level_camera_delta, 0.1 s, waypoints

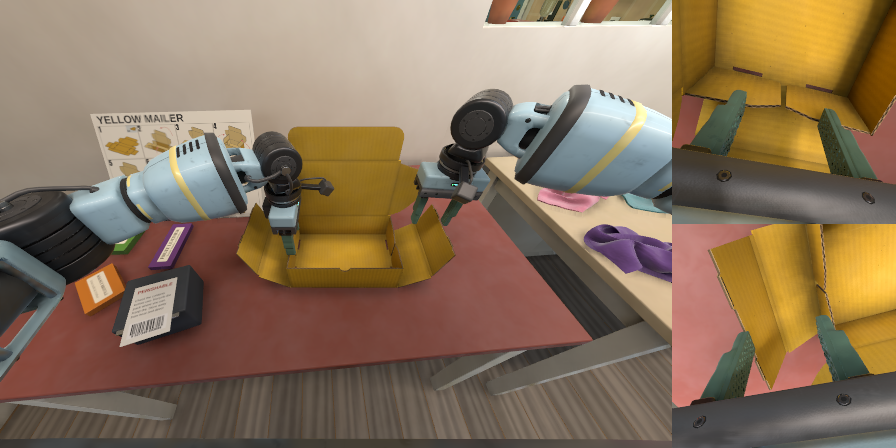R 204 339 345, -6 100 1, -100 -6 3, 56. L -103 405 347, -1 100 0, 1 0 -100, 65. Base. Head 0 46. Camera 490, 0 72 70, 100 0 0

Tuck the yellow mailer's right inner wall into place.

R591520504503511541506 L500511501500500500499 B500500500 E499500
